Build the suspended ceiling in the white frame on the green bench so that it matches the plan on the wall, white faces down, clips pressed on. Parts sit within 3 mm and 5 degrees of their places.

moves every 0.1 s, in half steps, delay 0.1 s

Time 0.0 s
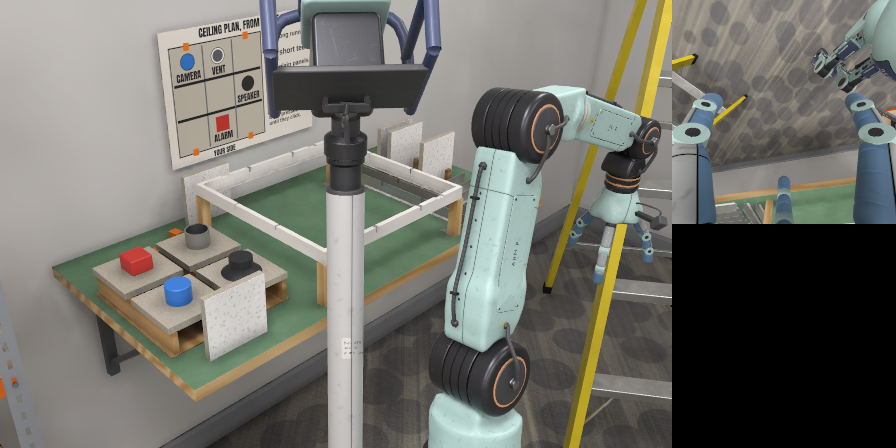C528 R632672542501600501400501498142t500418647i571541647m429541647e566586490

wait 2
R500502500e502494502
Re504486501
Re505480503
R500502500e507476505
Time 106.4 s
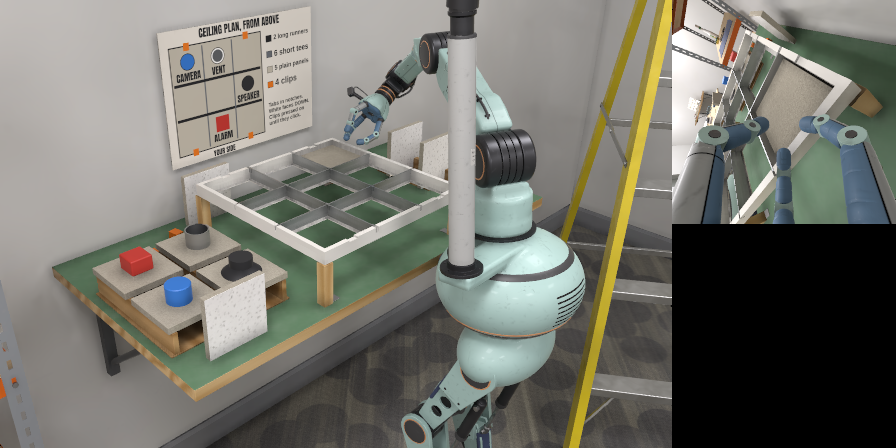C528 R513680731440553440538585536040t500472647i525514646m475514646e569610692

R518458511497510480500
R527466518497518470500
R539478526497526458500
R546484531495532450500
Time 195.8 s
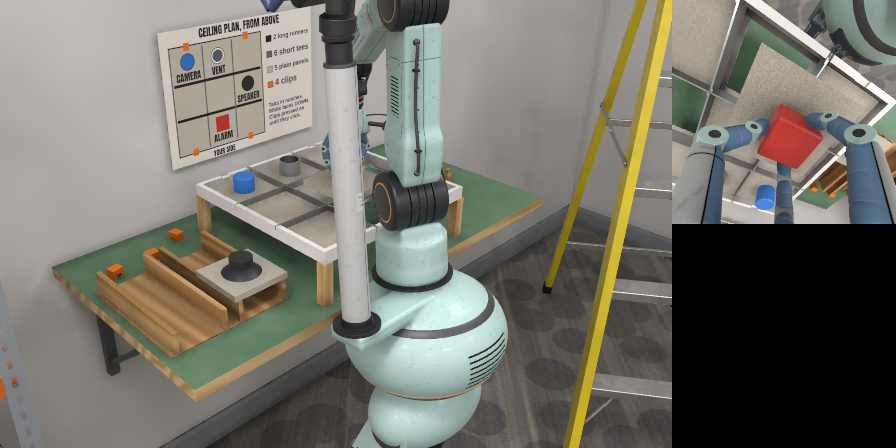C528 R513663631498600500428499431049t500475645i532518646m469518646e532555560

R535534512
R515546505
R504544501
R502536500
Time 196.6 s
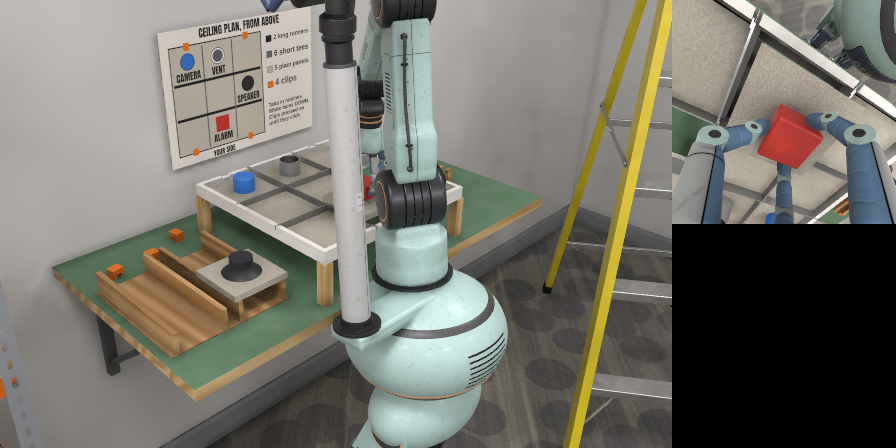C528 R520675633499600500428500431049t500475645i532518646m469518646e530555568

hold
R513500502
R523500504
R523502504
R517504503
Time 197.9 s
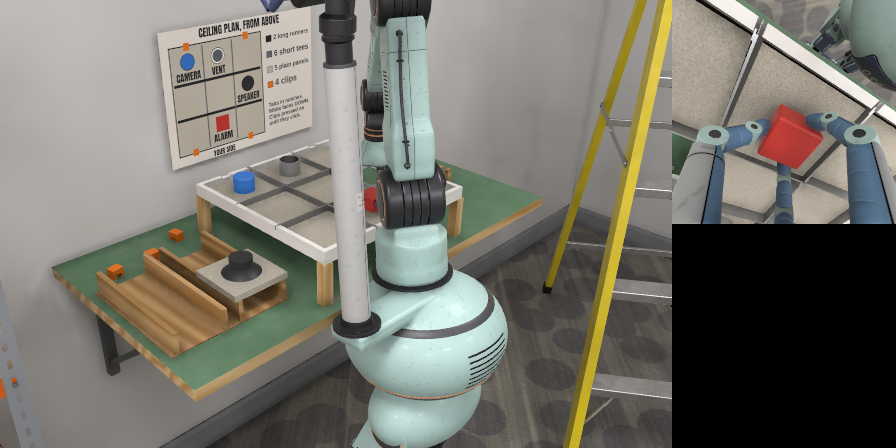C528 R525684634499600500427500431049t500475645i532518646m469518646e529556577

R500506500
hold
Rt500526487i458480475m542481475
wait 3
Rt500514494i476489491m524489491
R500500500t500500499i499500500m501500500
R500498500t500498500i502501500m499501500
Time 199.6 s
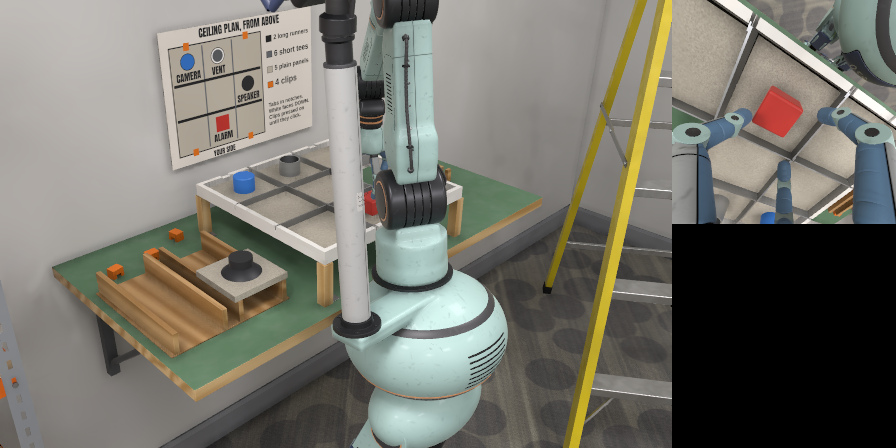C528 R516673629500600501431500428083t500451646i543525647m457525646e531555564

R411504444500482500500
R407508443498482500500
R404510440498480502500
R406512439498480502500
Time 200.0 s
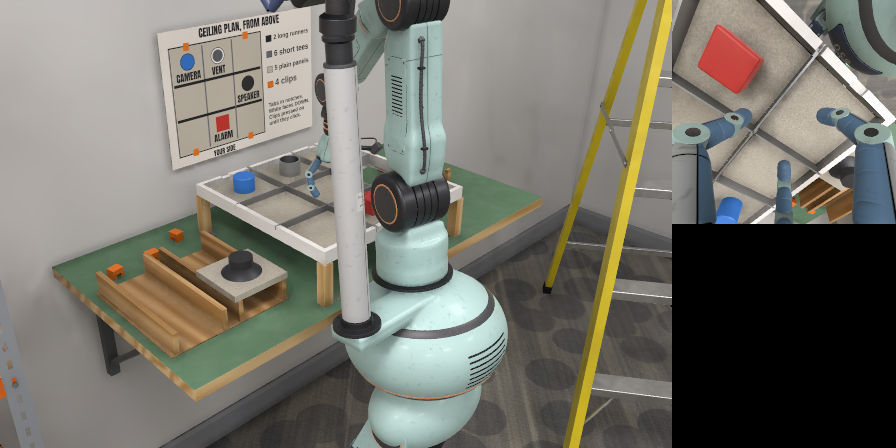C528 R497674616501600501442501419082t500451646i543525647m457525646e534554562

R406512439498480502500
R404514442498480502500
R404516442498482502500
R404516442498482502500
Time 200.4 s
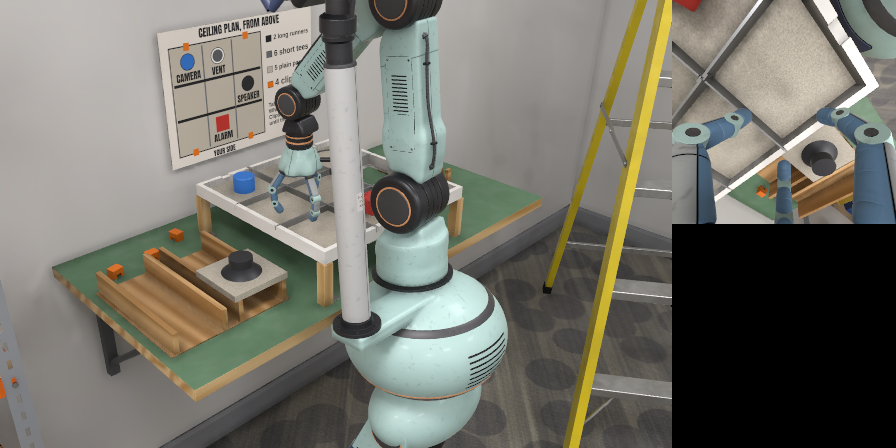C528 R476677603501600502454502411082t500451646i543525647m457525646e529555568

R406516439498482502500
R408518441498482502500
R411522444498484502500
R425526454498488502500
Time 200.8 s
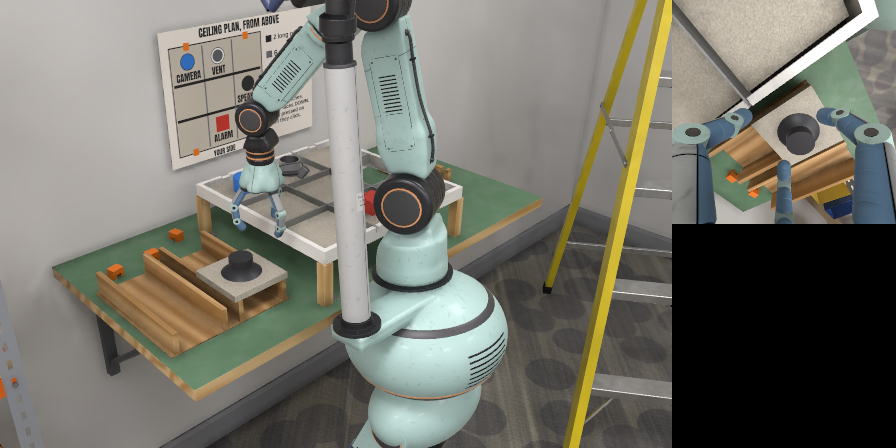C528 R459680592501600502465502406082t500451646i543525647m457525646e520557571

R443528463498490502500
R464530478498492502500
R482530489
R493518497
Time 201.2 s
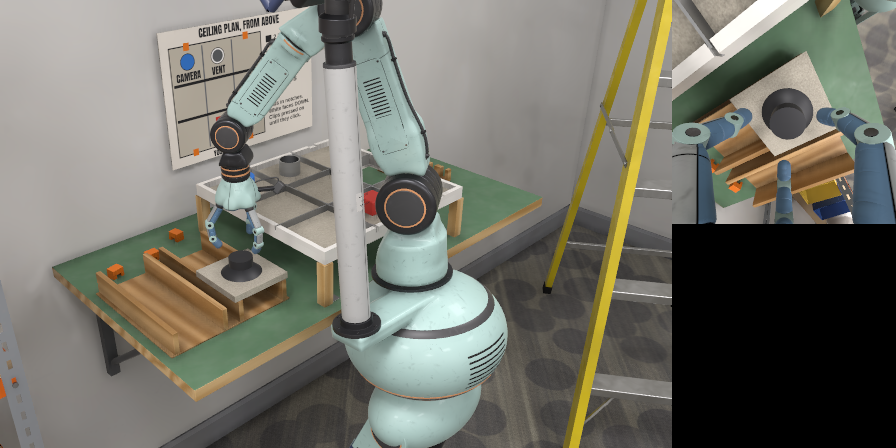C528 R448686585500600501471501404082t500451646i543525647m457525646e507560572

R500506498500500500500
hold
R500500500
hold
hold
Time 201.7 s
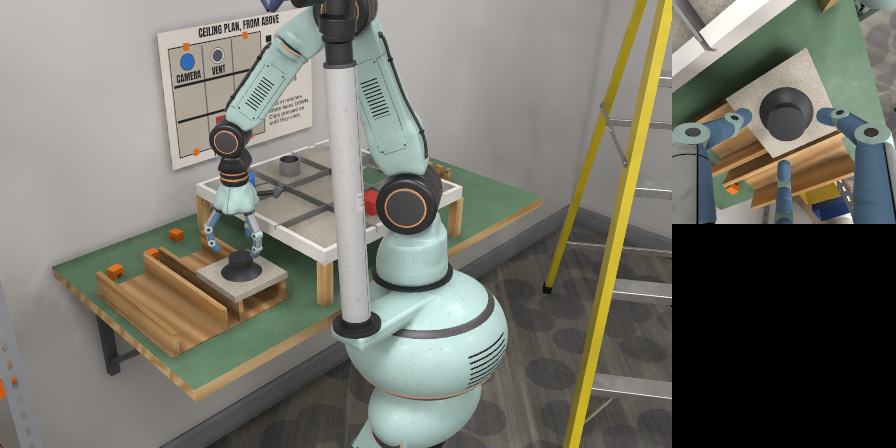C528 R448688584500600501471501404082t500451646i543525647m457525646e505561573

hold
R499506496498500502500t500505500i496498500m504497500
R499514494
R499524496498500502500t500505500i496497500m504497500
R500530498t500505500i496497500m504498500
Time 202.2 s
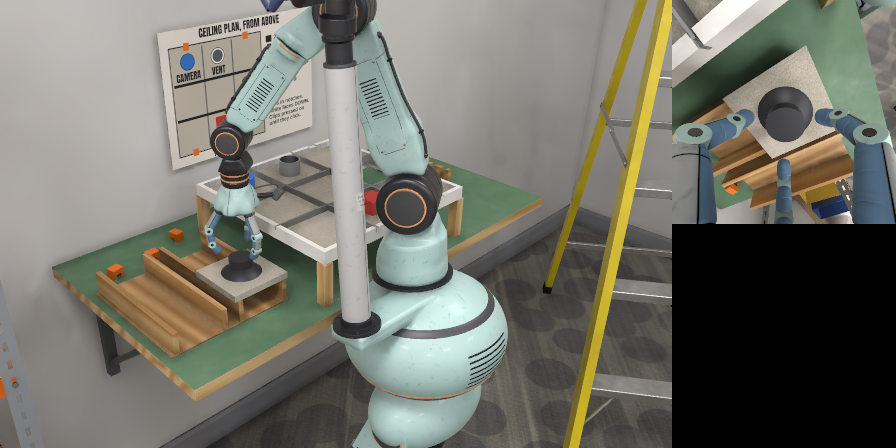C528 R448690584499600500471500404075t500455646i540523647m460522646e503562573

R500530500t500505500i496497500m504498500
R500524500t500505500i495498500m504498500
R500516500t500505500i495498500m504498500
R500510500t500505500i495498500m504498500
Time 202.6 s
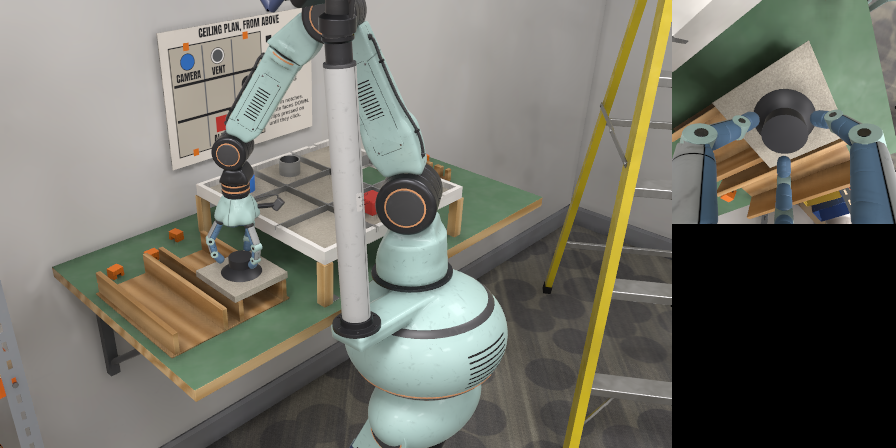C528 R447695583498600500471500404065t500461646i536520647m464520647e500563574

R500504500t500505500i495497500m504498500
Rt500505500i495497500m504498500
Rt500505500i495497500m504498500
Rt500499500i500499500m504498500
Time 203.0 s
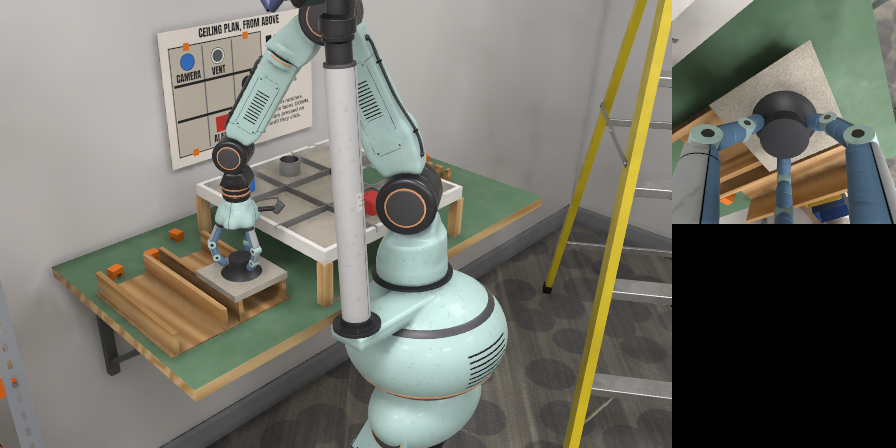C528 R448697583498600500471500404053t500467647i530518647m469518647e499564574

Rt500499500m504498500
Rt500501500i499499500m500499500
Rt500514496i482490494m515491495
Rt500527489i468482483m530483484
R500496500t500534483i459477473m539478474
R500474500i461477473
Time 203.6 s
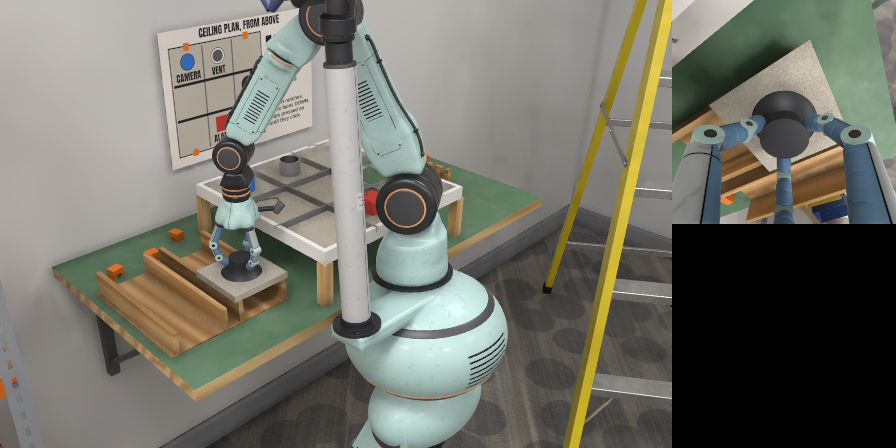C528 R448697583498600500471500404047t500469646i528517646m473516646e499564574

R500446502i461476474
R502420512
R504404522
R510406533
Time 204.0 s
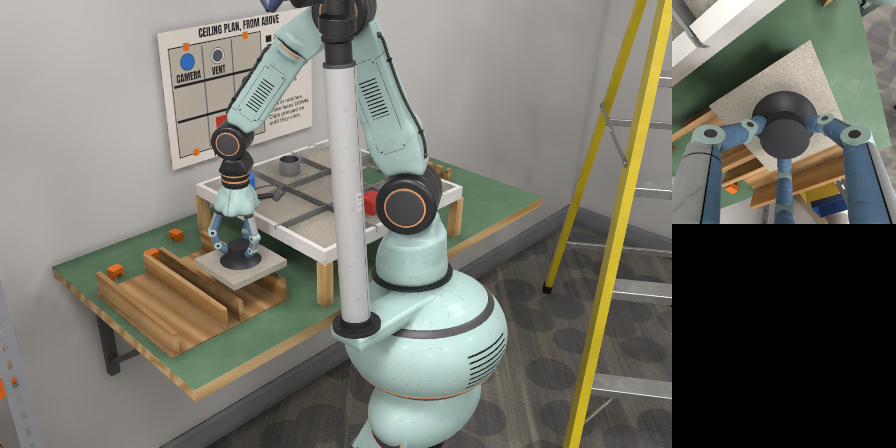C528 R448687584498600500471500404046t500470646i528517646m473516646e507560573

R520424543
R535444559
R549466573
R560482585
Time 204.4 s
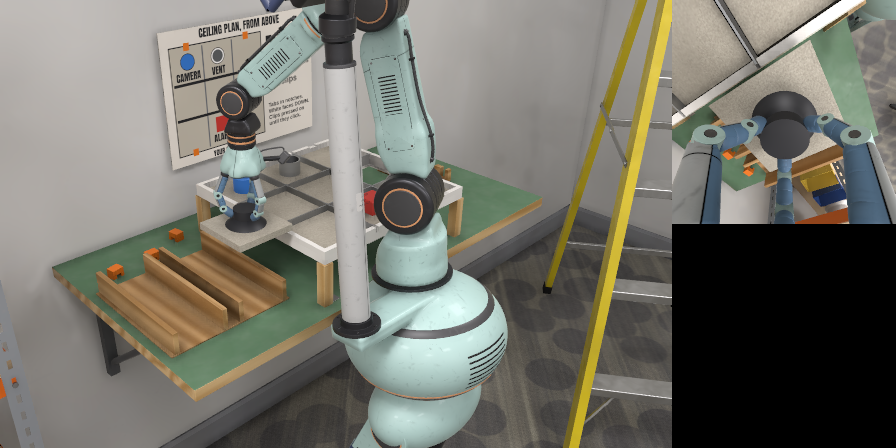C528 R454669596498600500471499404046t500470646i528517646m473516646e522556571

R562492585
R542498554
R516500520502500498500
hold
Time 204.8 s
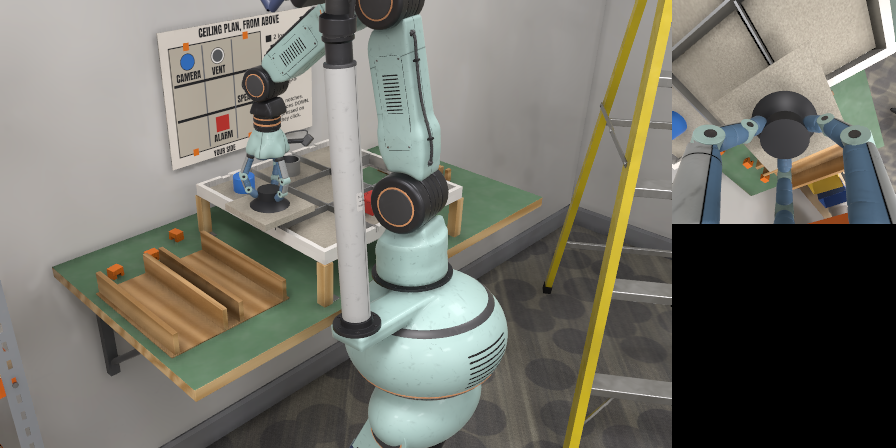C528 R464668611498600500471499404046t500470646i528517646m473516646e524556571

R500498498
R505498507
R531500539
R558502575
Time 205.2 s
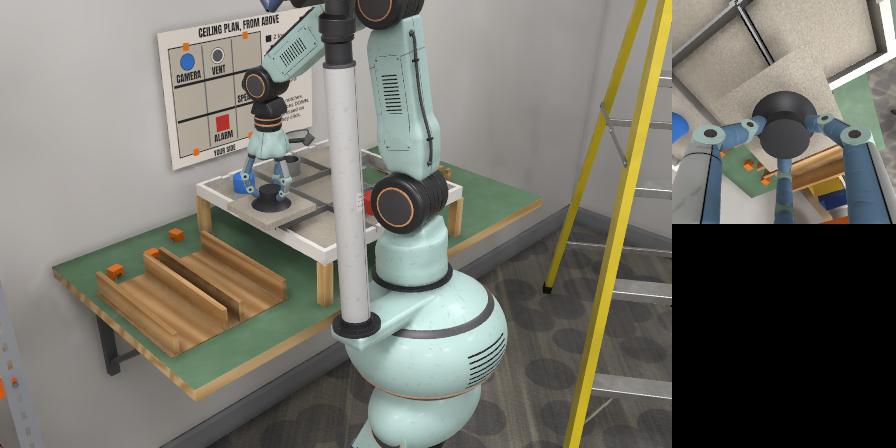C528 R465668612499600500471500404046t500470646i528517646m473516646e524556571

R571502593500502500500
R573502595
R571500591
R573498595
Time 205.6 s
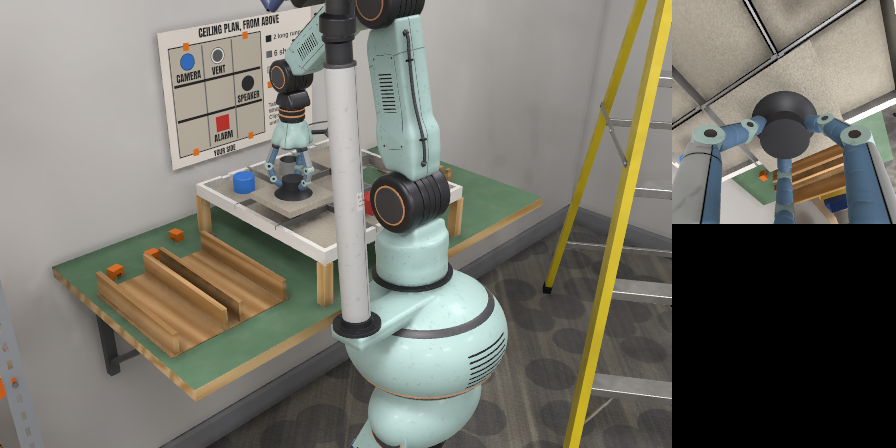C528 R477669629498600500471499404046t500470646i528517646m473516646e524556574

R571496593
R571492593502502498500
R571490595
R571490595
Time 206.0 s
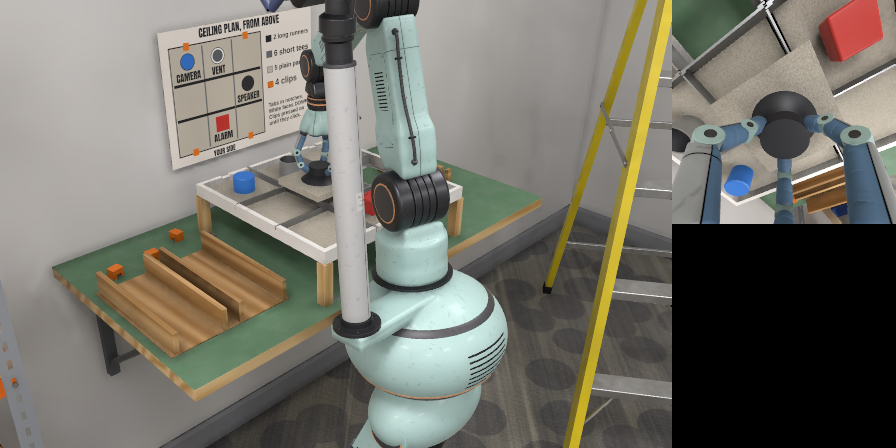C528 R493668650499600500470499405046t500470646i528517646m473516646e523558583

R571490595
R571492593502498500500
R569496592
R565502584
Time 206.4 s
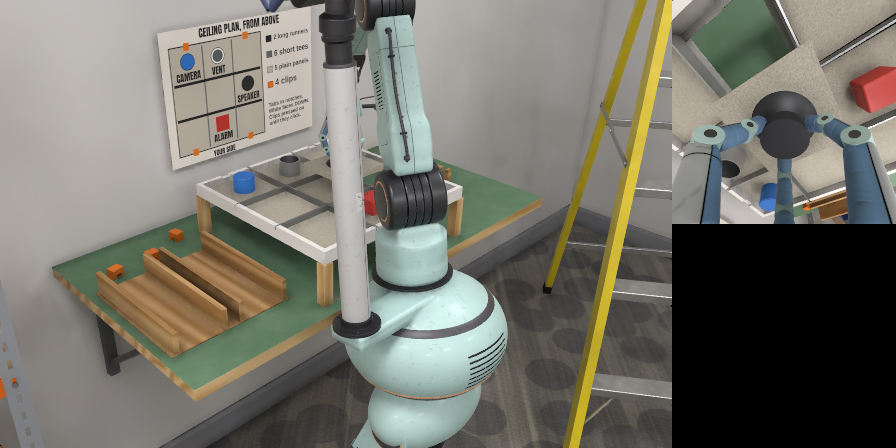C528 R510667673498600500471499404046t500470646i528517646m473516646e525564599

R553510568
R540520552502498500500
R522526531
R508528513
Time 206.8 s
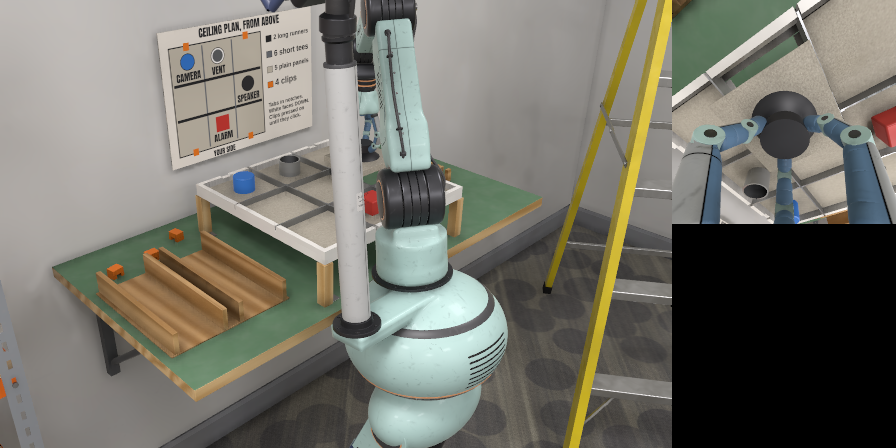C528 R520670686498600500471499404046t500470646i528517646m473516646e527569609

R503516504
hold
hold
hold
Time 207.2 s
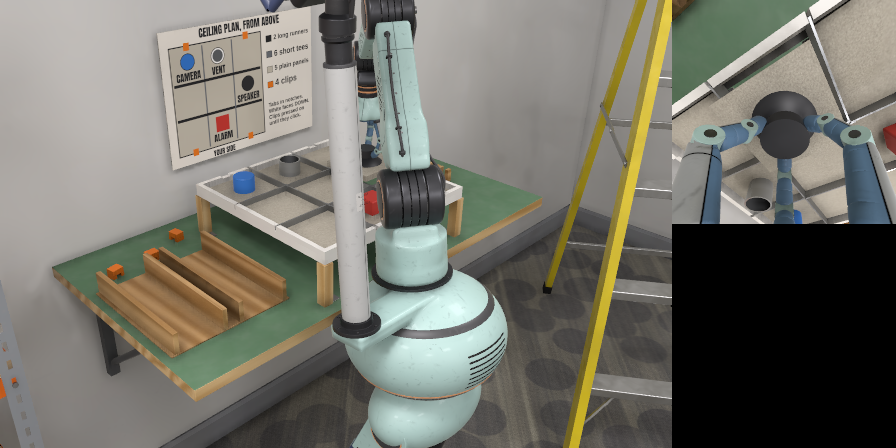C528 R521674687499600500471500404046t500470646i528517646m473516646e527570611

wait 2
R510496500
R518496501
R519498503
R514500502
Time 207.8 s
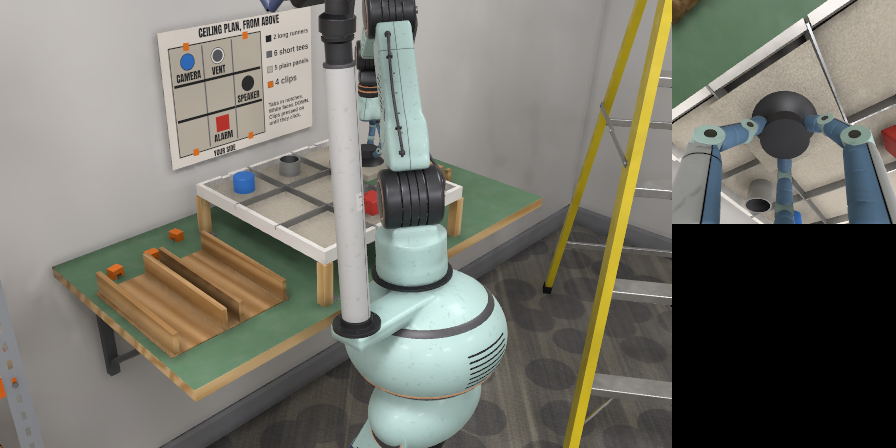C528 R523673688499600501471500404046t500470646i528517646m473516646e528570611

R506506501
R502514500
R500522500
R500528500
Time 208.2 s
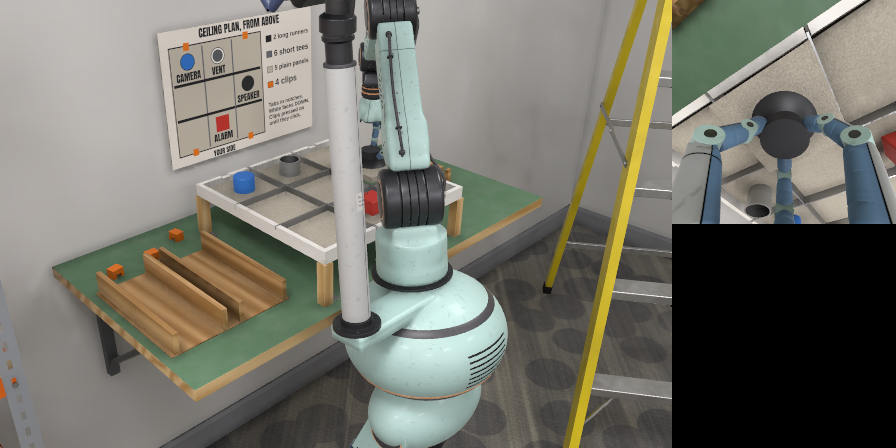C528 R525675688499600500471500404046t500470646i528517646m473516646e528571612

R500528500500502500500
R500522500
R500516498
R500512498
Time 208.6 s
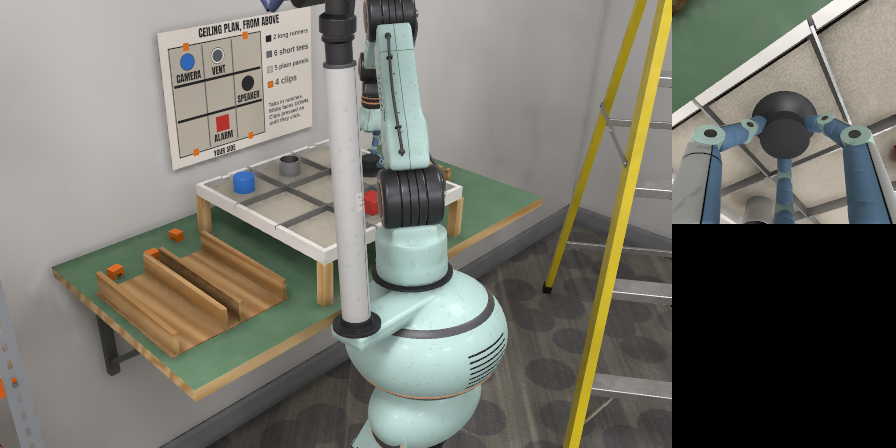C528 R525682688499600500471500404046t500470646i528517646m473516646e528573615

hold
R500500500
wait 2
R500500500t500521492i472483486m526484487
R500498500t500505498i493496498m507496498
R500496500t500499500i501501500m499501500
R500492500t500497500i503502500m497502500
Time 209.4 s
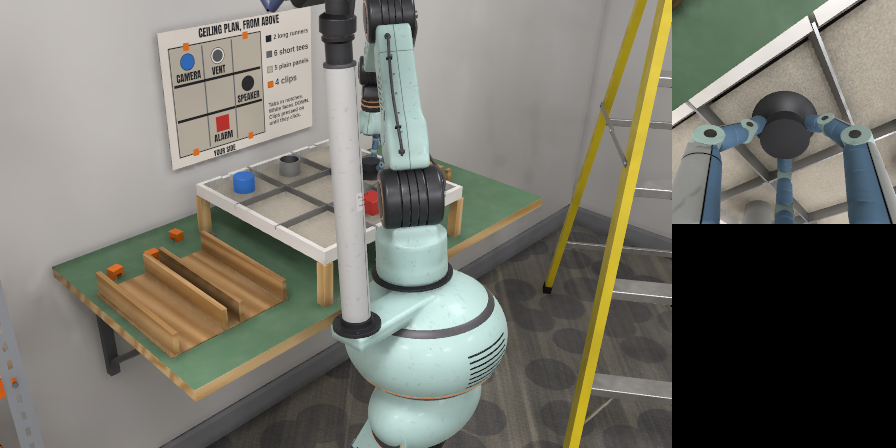C528 R525683688499600500471500404049t500468646i529517647m473517646e528573615

R500472500t500494500i505503500m495503500
R498452498t500488500i509505500m490505500
R489450496500506500500t500490500i507503500m492504500
R472458493500512500500t500495500
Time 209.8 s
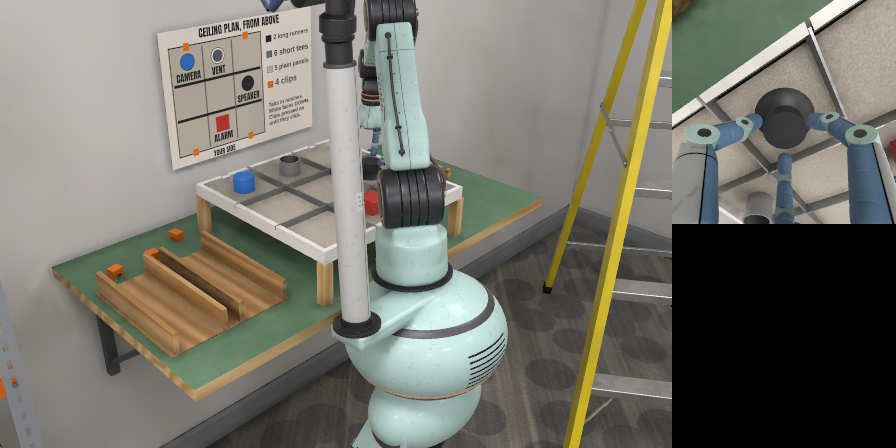C528 R524676688499600501470500405066t500459646i536521647m465521646e528570611

R445468485500522498500
R419478476498532498500
R399488469498538498500
R391496468498540498500
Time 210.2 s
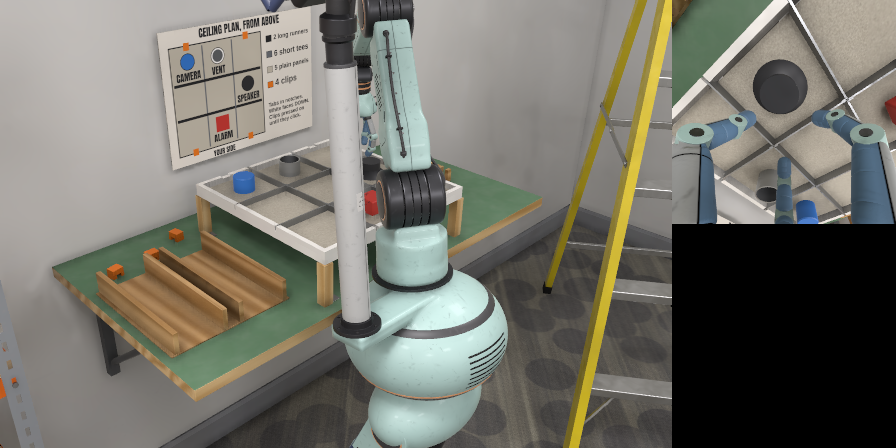C528 R510670684500600500452500412071t500456646i538522647m462522646e522568606

R387500467500542500500
R387500467500544500500
R387500467498544500500
R387502467498542500500
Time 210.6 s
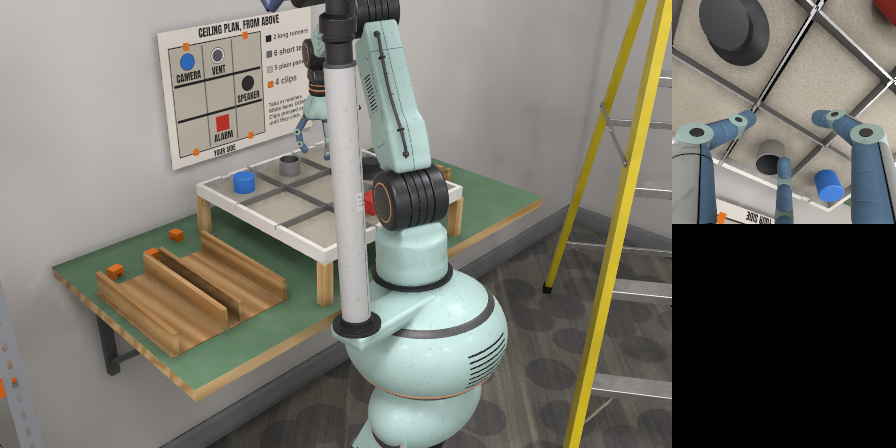C528 R489669677501600500430501429071t500456646i538522647m462522646e516568604

R385504467500544500500
R387504467500544500500
R389504467500544502500
R387504467500544502500
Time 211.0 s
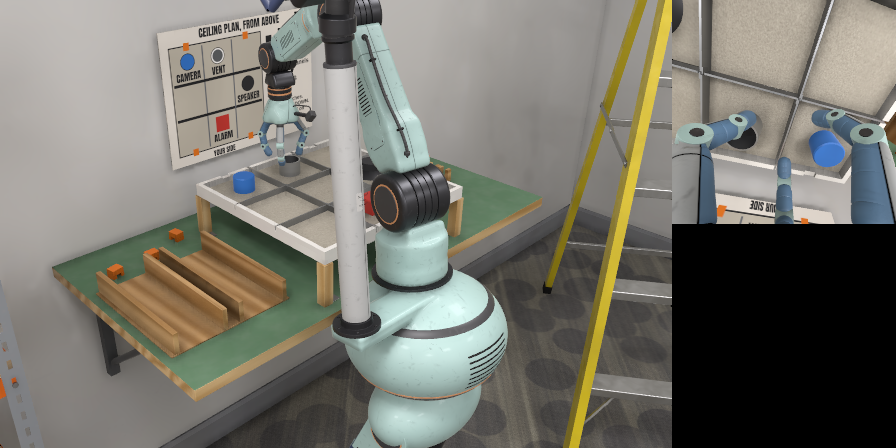C528 R461670668501600499409501459071t500456646i538522647m462522646e504572603

R387504467500544500500
R387508467500544500500
R385512467500544502500
R387516469500544502500
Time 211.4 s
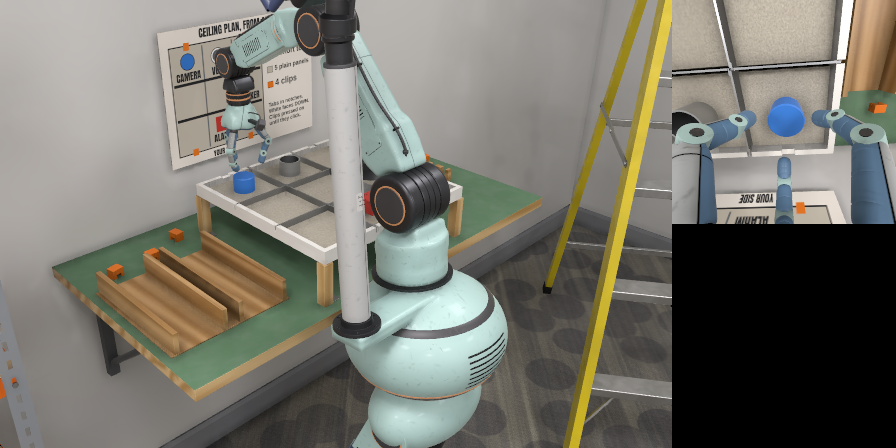C528 R436672660501600499400501492071t500456646i538522647m462522646e491579604

R392526472500544502500
R394538476502546502500
R404552482502544502500
R415566490502542502500
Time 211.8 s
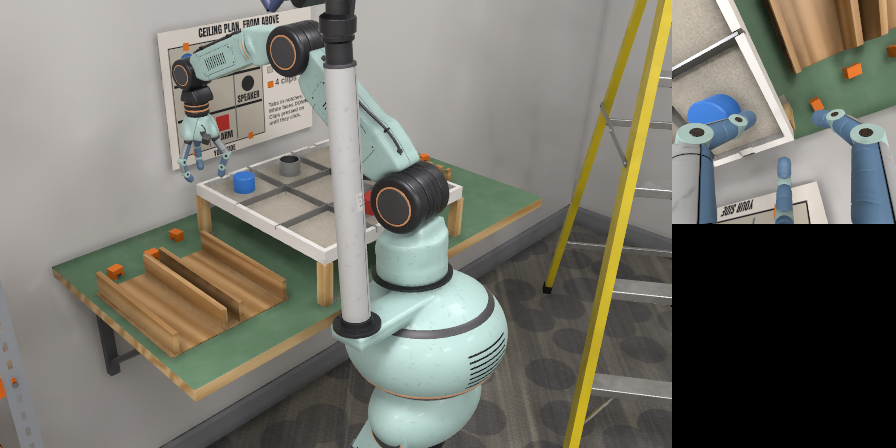C528 R412678654501600499403501525071t500456646i538522647m462522646e477592605

R431584500502540502500
R444594508503536504500
R459590509501530504500
R473576509501522504500
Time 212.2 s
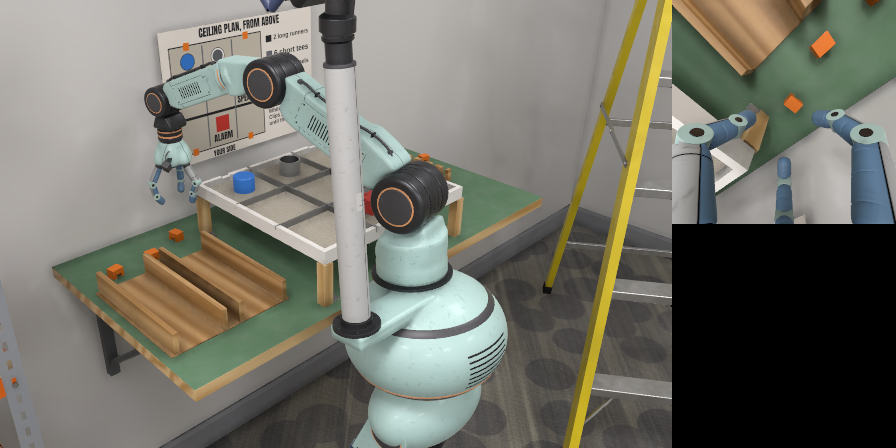C528 R398696653501600500414501552071t500456646i538522647m462522646e466610608

R485560507503514504500
R494544503
R498520502500502502500
R500506502
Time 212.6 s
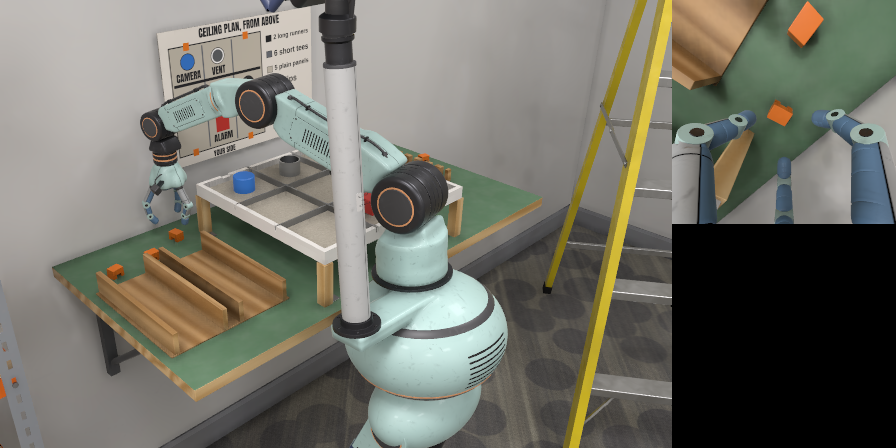C528 R395707654499600501419499559071t500456646i538522647m462522646e464616609

R500500502500500500500
hold
hold
R501512496t500505500i496498500m504497500
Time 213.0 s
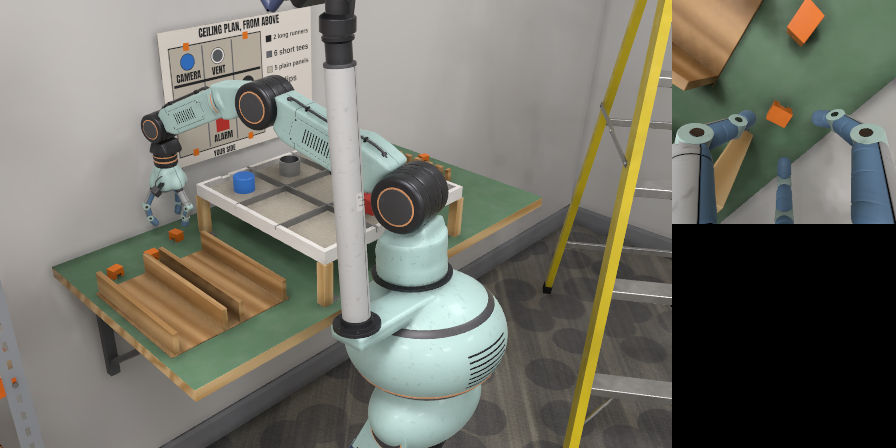C528 R395708655499600501419499559071t500456646i538522647m462522646e464617609

R503524491
R501532494i496497500
R502530498t500504500i495497500m504498500
R500524500t500501500i499499500m501499500
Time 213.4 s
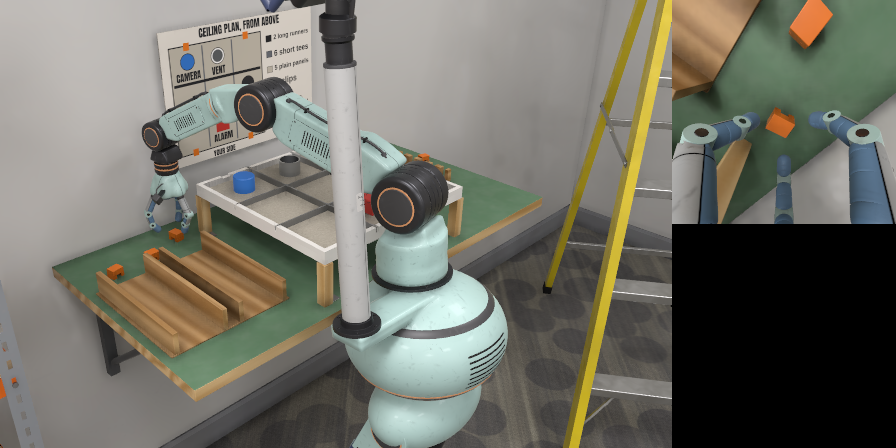C528 R395714654499600500419499559061t500462646i534519647m466519646e463618609

R500516500t500508498i489494497m511494497
Rt500502500i498499500m503499500
R500502500t500511498i485492495m514492496
Rt500498501i503502501m497501501
